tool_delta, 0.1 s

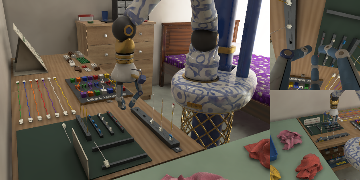R -29 338 755, 1 100 3, -99 2 -11, 18, tips 0 -17 147, 15 9 146, -15 8 147. Camera 430, 0 36 93, 100 -1 0

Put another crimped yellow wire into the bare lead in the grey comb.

R498520494499500471501t500500500i500500500m500500500
